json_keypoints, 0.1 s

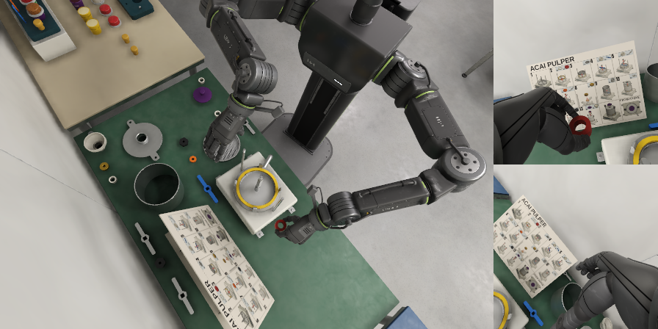R 591 -25 1186, 0 0 -100, 100 0 0, 81, tips 13 -10 103, 18 89 104, 3 89 105, -11 90 102, -24 88 86. L 615 215 1006, 3 -45 -89, -100 -6 0, 15, tips 13 -20 105, 13 -59 105, 6 -37 53, -9 -35 48, -18 -34 44. Base. Camera 822 175 1844, -31 -19 -93, -66 75 7
{"right": {"points": [591.2, -24.7, 1305.7, 540.4, -24.9, 1185.9, 641.0, -25.0, 1185.5], "thumb": [12.6, -10.3, 103.3], "index": [17.7, 89.0, 104.3], "middle": [3.3, 89.5, 105.3], "ring": [-10.5, 89.9, 102.2], "little": [-23.7, 87.8, 85.8]}, "left": {"points": [610.6, 269.2, 1113.4, 596.9, 213.9, 1006.3, 632.2, 216.2, 1006.5], "thumb": [12.8, -20.1, 104.5], "index": [12.6, -59.0, 105.2], "middle": [5.5, -37.3, 53.4], "ring": [-8.7, -34.8, 48.0], "little": [-18.1, -34.0, 43.6]}, "base": [0.0, 0.0, 0.000]}

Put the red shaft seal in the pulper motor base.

{"right": {"points": [591.2, -25.1, 1305.6, 540.6, -25.0, 1185.7, 641.2, -25.1, 1185.4]}, "left": {"points": [584.4, 224.9, 1152.1, 577.7, 169.8, 1045.2, 598.1, 171.0, 1045.2], "thumb": [13.8, -34.3, 100.6], "index": [14.8, -45.0, 101.2], "middle": [5.5, -37.8, 53.0], "ring": [-8.8, -35.4, 47.4], "little": [-18.0, -35.0, 42.7]}, "base": [-0.1, -0.1, 0.000]}
